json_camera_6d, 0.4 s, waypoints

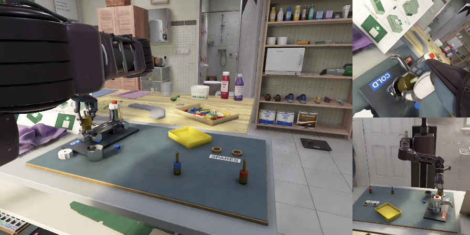R -325 7 781, 1 95 30, 26 -29 92, 35, tips 13 16 104, 20 64 105, 5 64 105, -8 34 54, -18 33 49. Base. Camera 1155, -1 -95 -30
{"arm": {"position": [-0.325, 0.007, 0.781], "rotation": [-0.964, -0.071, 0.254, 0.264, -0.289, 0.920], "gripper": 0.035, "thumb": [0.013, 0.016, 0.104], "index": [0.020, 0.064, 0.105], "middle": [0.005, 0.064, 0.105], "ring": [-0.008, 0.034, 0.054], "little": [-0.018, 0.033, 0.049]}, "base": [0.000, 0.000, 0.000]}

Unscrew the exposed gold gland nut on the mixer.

{"arm": {"position": [-0.325, 0.006, 0.780], "rotation": [-0.908, 0.133, -0.397, -0.418, -0.265, 0.869], "gripper": 0.020, "thumb": [0.015, 0.036, 0.099], "index": [0.019, 0.052, 0.103], "middle": [0.005, 0.053, 0.102], "ring": [-0.008, 0.034, 0.051], "little": [-0.017, 0.033, 0.046]}, "base": [0.000, 0.000, 0.000]}
